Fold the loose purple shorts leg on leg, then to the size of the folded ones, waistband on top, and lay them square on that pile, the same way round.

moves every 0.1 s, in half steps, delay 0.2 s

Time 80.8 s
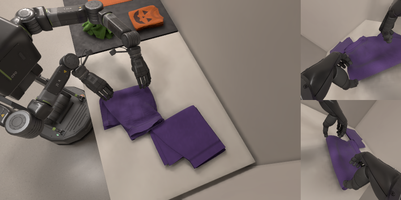C565 R446702355514599492586484451059t515510625i521584625m504584626r487584622l473586610e385662299 L489702370507598484463517591053t515487624i521419625m504419626r487419622l473417609e428666458

hold
hold
hold
hold
R497498497 L497496497
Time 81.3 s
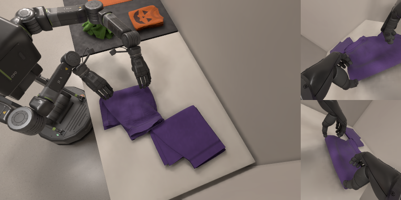C565 R446702356514599491583483447059t515510625i521584625m504584626r487584622l473586610e386662301 L490702370507598484463517591053t515487624i521419625m504419626r487419622l473417609e428666458

R498498494
L496496495
hold
R497498499
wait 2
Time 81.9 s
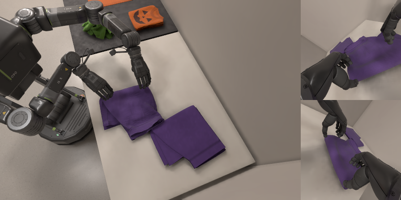C565 R446703356514599491583483448059t515510625i521584625m504584626r487584622l473586610e385662300 L489702369507598484463517591053t515487624i521419625m504419626r487419622l473417609e428666458

R497502499 L497500499
R497506499 L497506499
R497512499 L497512499
R497516499 L496516500
R497520499 L496518500
R497522499 L498522501
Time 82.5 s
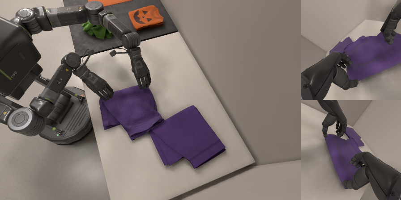C565 R446704356514599491583483448059t515510625i521584625m504584626r487584622l473586610e385663300 L489704369507598484463517591053t515487624i521419625m504419626r487419622l473417609e428667458

R497524499 L498524501
R497526499 L497524499e501508497
R497524499 L497524499e501506497
R497524499 L497522499
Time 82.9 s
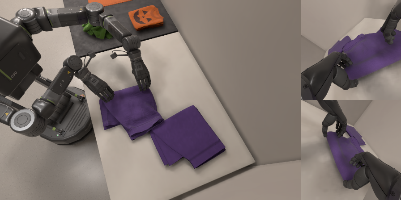C565 R445710356514599491583483448059t515510625i521584625m504584626r487584622l473586610e385666300 L489709370507598484463517591053t515487624i521419625m504419626r487419622l473417609e428669458

R497522499 L497522499
R497522499 L497520499
R497516499 L497516499
R497512499e501502502 L497514499
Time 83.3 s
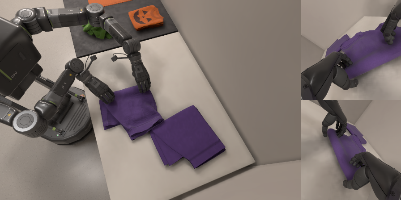C565 R445715356514599491583483448059t515510625i521584625m504584626r487584622l473586610e385669300 L489714369506598484463517591053t515487624i521419625m504419626r487419622l473417609e428670458

R497508499
L497504499
hold
hold
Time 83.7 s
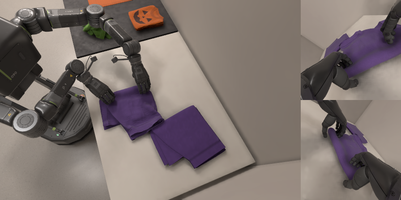C565 R445716356515599491583483447059t514510625i521584625m504584626r487584622l473586610e385669300 L489716369507598484463518591053t515487624i521419625m504419626r487419622l473417609e427672458

R501506497t501501500r500497500l500498500 L499502498497500499500t500498500m500501500r500503500l500503500
R501506497497500497500t501508500i500496500m500498500r500495500l500494500 L501502497495500498500t501492499i500504500m500502499r500506500l500506500
R502506495496500495500t502521497i500490499m500494499r500495500 L500502496493500498500t502479497i500510499m500506499
R502506495496500495500t502526496i500488499m500493499 L500502494493500498500t502476496i500512499m500506499
R504506494496500495500t503532491i499482497m500489498r500495500l500496499 L500500494495500498500t502470491i500517497m500510498r500505500l500504500
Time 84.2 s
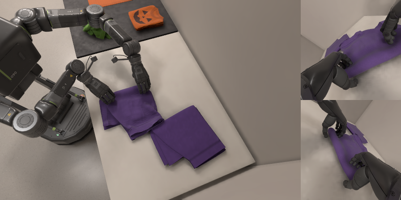C565 R446716356515598491583483448056t514512625i521582625m504583626r487580622l473582610e385669301 L489717369508598482464520591047t515483624i521421625m504421625r487422622l473421609e427673458

R501500497t502520494i499485498m500489499r500492500l500493500 L499498496497500497500t501481494m500509499r500507500l500506500
R499498498498500494500t500506499i500491499r500491500l500492500 L499498496495500498500t500492498m500507499r500507500l500507500
R499498498t499495503i500496500r500493500l500493500 L499498496495500498500t499501501i500505499m500504500r500506500l500506500
R501500497499500496500t499491503i500499500m500499500r500497500l500497500 L500500496495500498500t499505502i500502500m500501500r500503500l500502500
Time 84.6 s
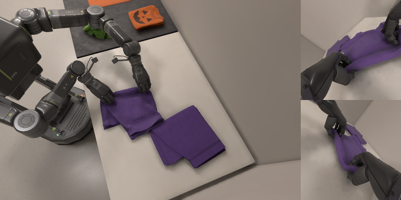C565 R447717355517598489583479448013t517542618i520568624m504572624r487573622l473575609e385670301 L490717368509597478464523590010t517457618i521434624m504430624r487429622l473427609e427674458

R500500496497500497500t498487504i500502501m500501501r500501500l500501500 L500500496495500498500t498510503i500499501m500500501r500501500
R500500496496500495500t498486503i501505501m500503501r500503500l500504500 L500500496495500498500t498514504i500496502m500499502r500499500l500498500
R500498496496500495500i501503501m500500501r500501500l500501500 L499498496493500498500t499509503i500497501m500500501r500501500l500501500
R501500497498500494500t499491502m500500501 L498498494492500496500t500500501i500499500r500504500l500504500
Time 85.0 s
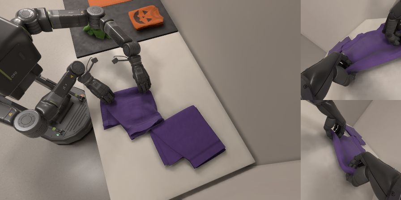C565 R448717354520597487582476448023t516531623i520568625m504570624r487570622l473572609e385670301 L490717367510596475464527589018t516466622i521435624m504432624r487432622l472430609e427675459

R501502497496500495500t499496502i500498501m500498501r500497500l500498500 L498500494492500496500t501486497i500507499m500503499r500505500
R501504497495500493500t500503500i500497500r500495500l500495500 L498502494490500495500t503473490i499514496m500506498
R500506496495500493500t501516496i499490498m500496499r500494500l500494500 L500500494490500495500t504467484i499518494m500509497l500502500
R502506495495500491500t503530489i499483495m500492497r500495500l500494500 L500500496488500496500t503473486i499516494m500509497r500503500l500503500
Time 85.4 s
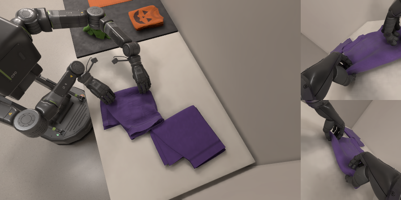C565 R448716354524596485581472449028t515527624i521569626m504569626r487569622l473572609e385670301 L490717366512595470465533588015t516465623i521436624m504434624r487435622l472433609e426677460

R502502495495500491500t503532486i499482494m500490496 L500502496488500496500t503478489
R501500497494500489500i500484494m501491497r500497500l500497500 L499502498490498495500i500517494r500503500l500502500
R499500498494500489500t502521490r500497500l500497500 L499500498492498495500t503478489i500518494m500508498r500503499l500502500
R499500498493500488500t502521489i499483494m501492498r500496500 L499500498495500498500t503478488m501509497r500504499l500502500
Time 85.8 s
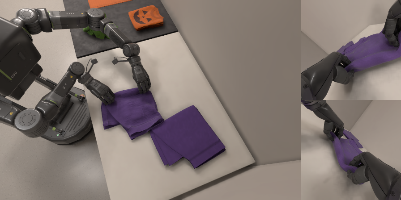C565 R449717353528594482580466450005t517544620i521562624m504564624r487564622l472565609e385670301 L491717365515592463466540585003t516455619i520438624m504437624r487437622l472436609e425680461

R501500497493500488500t502522488i499482493m500491497l500498500 L499500496t503477488i499519493l500502500
R501500497495500491500t502523488i499481493r500496499l500498500 Li499520493m501509497r501504500l500502500
Rm500491497l500498500
R500498496 Lt503476487m500510496
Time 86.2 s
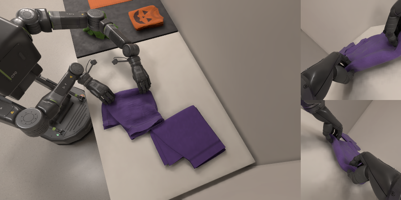C565 R450717353537590477576457452003t517545620i521562624m504563624r487561622l472562609e386671302 L491717365517590459467545583003t516455620i520437625m505437624r487438622l472439609e424682462

Rt502522488r500497499l500498500e501492502 Li500520492m500510496r500504499l500501500
Rt502523487i499480492m500490496
Ri499479492 Lt503475486i499521492
Rt502524487
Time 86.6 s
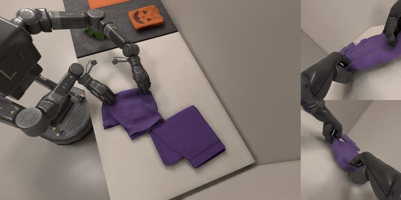C565 R450717353537590477576456452002t518545620i521563625m504562624r487560622l472560609e386670303 L491716365517590459467545583003t517455620i521438625m504438625r487439623l472440609e424682462

Rr501497500 Lm500510496
Rm501490496 Lr500504499l500501500
Rl500499500
Rr500497499
Rt502525486i498479492
Lt504474486m501510496
Rm500490496
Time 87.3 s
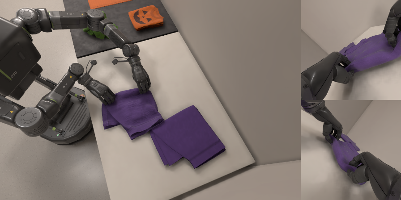C565 R450717353537590477576456452002t518545620i520562625m504562625r487559622l472558609e386670303 L491716365517590459467545583002t516455620i519438625m504438625r487440623l472441609e424682462

hold
R497500499i500478491m501490496
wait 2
Rm500490496
Lm500511496
R499496498 L499498498
R499488496r501497499 L499490496i501522492
R500478494 L500480494r501504499l501501500
R500470494m501490496 L500470494i500522491
R500464494 L500464494t503473485r501504499
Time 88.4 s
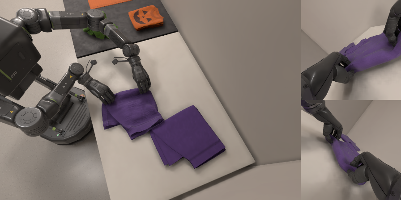C565 R450716353537590477576456452002t517545620i519562625m503561625r487558622l472558609e386669303 L491716365516590459467544583002t516455621i520438625m504438625r487440623l472441609e424682461

R500460494 L500460494i499522491m501511495l500501500
R499458492 L499456492e509474495
R501456491 L501454491
R503454490e500470494 L501452491
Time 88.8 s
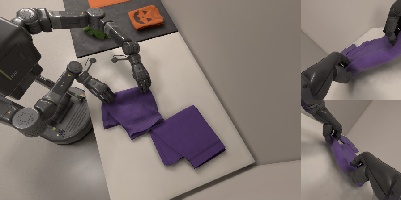C565 R451710351537590477576456452002t517545620i519562625m504561625r488558622l472558609e385666301 L492710364516590459467544583002t516456621i521438626m504439625r487441623l473442609e425679461

R502450489 L501450491
R502448489500498500500 L500446489502498499500
R501444487501498502500 L502442489
R501442487 L501442487503498501500
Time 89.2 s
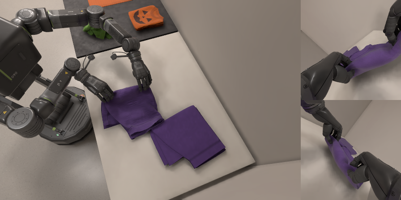C565 R452702350537590477576456452002t517545620i519562625m504561625r488558622l472558609e385661299 L492702362516590459467544583002t518456621i523439626m504439625r488441623l472443609e426674460

R503442484501498502500 L501440487
R505440485e491466488 L502438489503498501500
R505440485501498502500t503526486e492466490 L505438490
R506438487501498502500e491466493 L503438490502498499500e506462483
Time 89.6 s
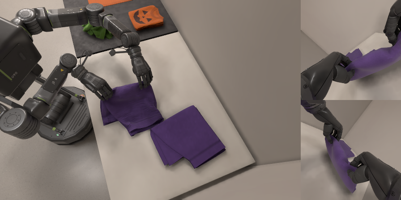C565 R452691347536590478577457453002t517545620i519562625m504561625r488558622l472558609e384656296 L493691360516590460465543584002t518456621i524439626m504439625r488441623l472443609e428669457

R506440487m501490496l500499500e494474496 L504440492503496501500
R507438491503498501500e492470496 L505436496
R507440495501494502500 L506438498503494501500
R509438496501492502500r500497499 L506438500500492500500
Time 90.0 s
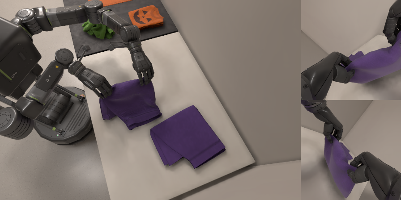C565 R454680345535591479579459454002t517545621i518562625m504561625r488558622l472558609e382649295 L495679358517591462464541583002t518456621i524439626m504439625r488441623l472443609e429662454

R509440496501490502500i501477491 L505440502502490499500
R511442496500490500500 L507442506502490499500
R514444497500490500500 L509442507502490499500
R516446496500490500500m500489495 L509444507501490502500
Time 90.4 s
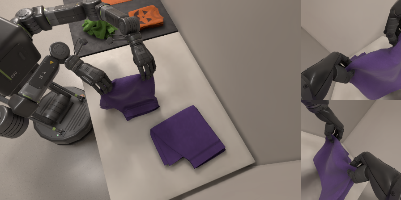C565 R456668344535592481581460457002t517545621i518562625m504561625r488557622l472557609e381644294 L496668358518591464459540582002t518456621i524439626m504439625r488441623l472443609e430655452

R516448498503490501500r500498500e495476504 L510446509501490502500
R516450498503492501500t503527485 L509448512500492500500
R516450498500492500500 L509452512502492499500
R515456499500492500500 L509454512502492499500
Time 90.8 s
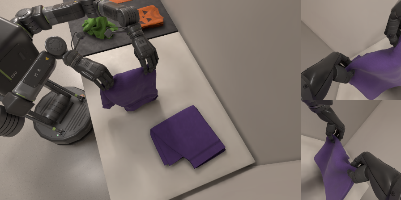C565 R460658344535592484584461463001t517545621i516562625m503560625r487556622l472557609e380639294 L499658360519592466454539579002t518456621i524439626m504439625r488441623l472443609e429649449

R513460500500492500500l500499500 L509458512502492499500
R513462500502494499500 L509462512500492500500
R513464500500494500500 L506464511500494500500
R513468500500496500500 L506466511500496500500
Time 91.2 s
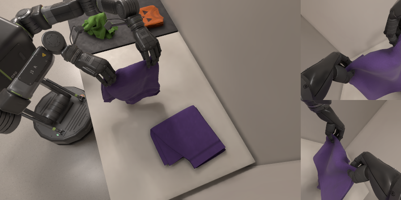C565 R463650344536592486587462467001t517545621i516562625m503560625r487556622l472557609e379636296 L501649363521592468449538577002t518456621i524439626m504439625r488441623l472443609e429645447

R510470498500496500500 L504470511500496500500e496478491
R506478500500496500500 L503476507500496500500
R502486499 L500486504
hold
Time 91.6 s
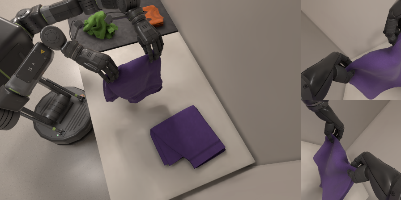C565 R467644344536593488588462470001t517545621i516562625m503560625r487556622l472556609e379633298 L503643365522592469447538575002t518456621i524439626m504439625r488441623l472443609e428641446

hold
hold
hold
hold
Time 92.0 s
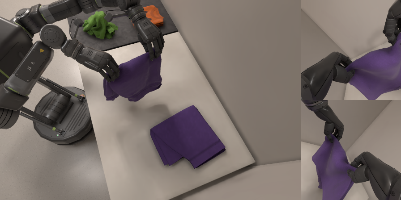C565 R467642344536593488588462471001t517545621i516562625m503560625r487556622l472556609e379633299 L504642366522593469446538575002t518456621i524439626m504439625r488442623l472443609e428640446

R495496498 L496494500
L496494500
R495498498
hold
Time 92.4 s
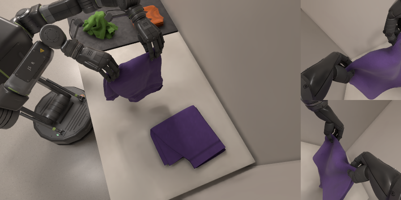C565 R467642344536593488588462471001t517545621i516562625m503560625r487556622l472556609e379633299 L504642366522592469446538575002t518456621i524439626m504439625r488442623l472443609e428640446

hold
hold
hold
hold
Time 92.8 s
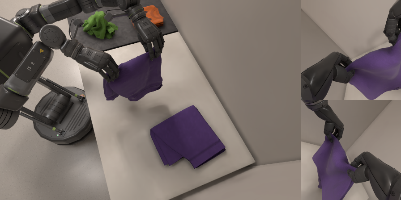C565 R467642344536593488588462471001t517545621i516562625m503560625r487556622l472556609e379633299 L504642366522592469446538575002t518456621i524439626m504439625r488442623l472443609e428640446

hold
hold
R496496500
hold
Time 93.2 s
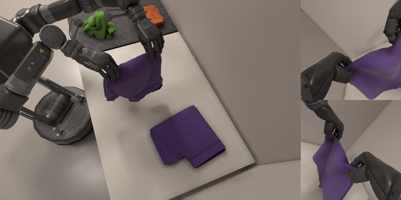C565 R467642344536593488588462471001t517545621i516562625m503560625r487556622l472556609e379633299 L504642366522592469446538575002t518456621i524439626m504439625r488442623l472443609e428640446

hold
hold
hold
hold
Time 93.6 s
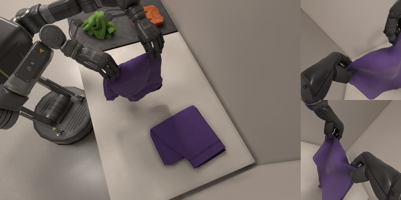C565 R467642344536593488588462471001t517545621i516562625m503560625r487556622l472556609e379633299 L504642366522592469446538575002t518456621i524439626m504439625r488442623l472443609e428640446

hold
hold
hold
hold
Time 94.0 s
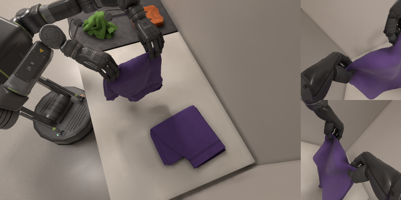C565 R467642344536593488588462471001t517545621i516562625m503560625r487556622l472556609e379633299 L504642366522592469446538575002t518456621i524439626m504439625r488442623l472443609e428640446

hold
hold
hold
hold
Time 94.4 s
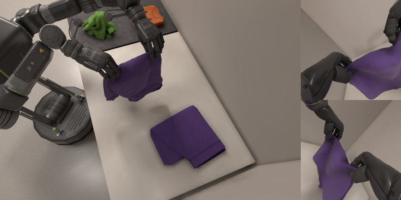C565 R467642344536593488588462471001t517545621i516562625m503560625r487556622l472556609e379633299 L504642366522592469446538575002t518456621i524439626m504439625r488442623l472443609e428640446

hold
hold
hold
hold
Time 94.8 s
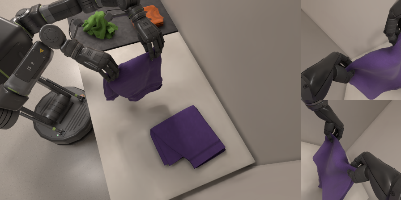C565 R467642344536593488588462471001t517545621i516562625m503560625r487556622l472556609e379633299 L504642366522592469446538575002t518456621i524439626m504439625r488442623l472443609e428640446

B502499500
B507498499
B515496498
B523493496
B532490495
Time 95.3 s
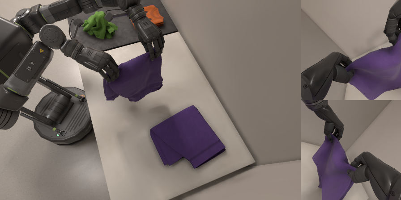C565 R468642343536592488588462471001t517545621i516562625m503560625r487556622l472556609e380633298 L505641365522592469446538575002t518456621i524439626m504439625r488442623l472443609e429640445

B538489494
R497496497 B545487493
L496496500 B549485492
B554484492
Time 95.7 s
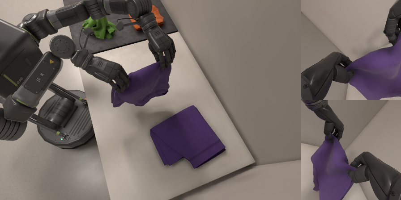C565 R479643331536593487588462470001t517545621i516562625m503560625r487556622l472556609e389633289 L516642352522593469447538576002t518456621i524439626m504439625r488442623l472443609e440640435

B558483491
B559482490
B560481490
B560482491
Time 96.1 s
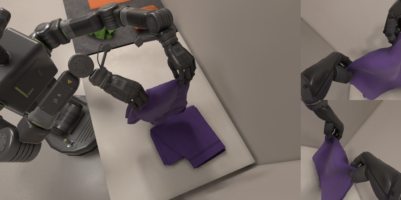C565 R496642312535593486587462468001t517545621i516562625m503560625r487556622l472556609e404633273 L533642333521592468449538577002t518456621i524439626m504439625r488442623l472443609e459640418

B560483491
B557483491
B554484491
B548485492
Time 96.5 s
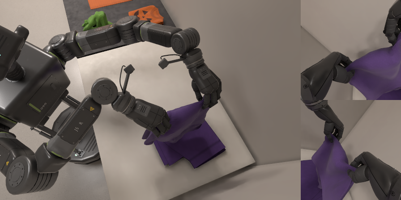C565 R514642291535593485586462465001t517545621i516562625m503560625r487556622l472556609e421633254 L552642311520592468451538579002t518456621i524439626m504439625r488442623l472443609e480640398

B544487493
B537489494
B530491496
B522493497
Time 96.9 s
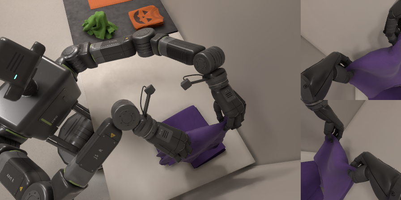C565 R528642274535593485585462463001t517545621i516562625m503560625r487556622l472556609e435633238 L567642292519593467453538580002t518456621i524439626m504439625r488442623l472443609e497640381

B515496498
hold
hold
hold
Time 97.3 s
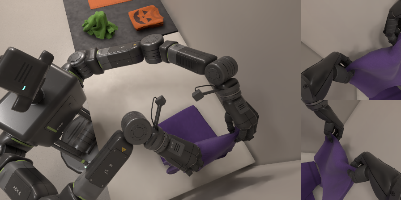C565 R534642266534593484585462463001t517545621i516562625m503560625r487556622l472556609e442633231 L573642284519593467454538580002t518456621i524439626m504439625r488442623l472443609e505639373

hold
hold
hold
hold
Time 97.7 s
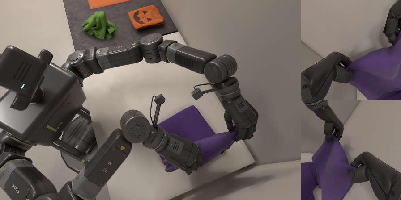C565 R534642267535593484585462463001t517545621i516562625m503560625r487556622l472556609e442633231 L572642285519592467454538580002t518456621i524439626m504439625r488442623l472443609e505639372

hold
hold
R496498500 L496496500
hold
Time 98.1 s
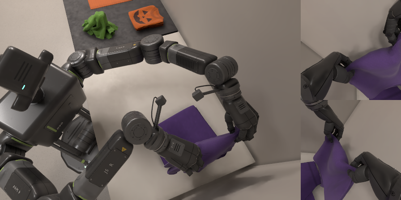C565 R534642267534593484585462463001t517545621i516562625m503560625r487556622l472556609e442633230 L573642285519592467454538580002t518456621i524439626m504439625r488442623l472443609e505640372

hold
hold
hold
L496496500
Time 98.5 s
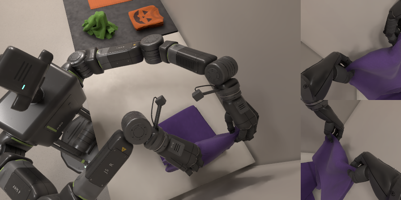C565 R534643267534593484585462463001t517545621i516562625m503560625r487556622l472556609e442633230 L573642285519592467454538580002t518456621i524439626m504439625r488442623l472443609e505640372

hold
R497496499
hold
hold
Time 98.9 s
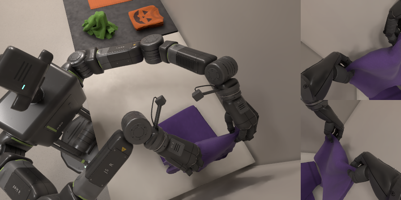C565 R534643267534593484585462463001t517545621i516562625m503560625r487556622l472556609e442633230 L573642285519592467454538580002t518456621i524439626m504439625r488442623l472443609e505640372

hold
hold
hold
hold
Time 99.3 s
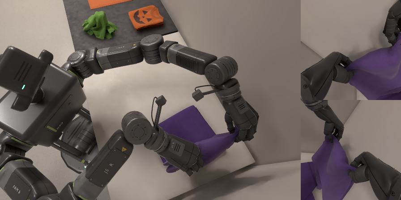C565 R534643267534593484585462463001t517545621i516562625m503560625r487556622l472556609e442633230 L573642285519592467454538580002t518456621i524439626m504439625r488442623l472443609e505640372

hold
hold
hold
hold
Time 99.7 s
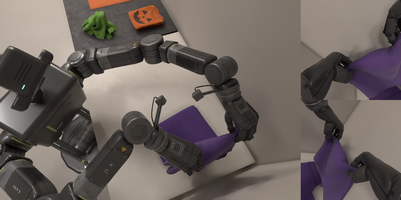C565 R534642267534593484585462463001t517545621i516562625m503560625r487556622l472556609e442633230 L573642285519592467454538580002t518456621i524439626m504439625r488442623l472443609e505640372

hold
hold
hold
hold
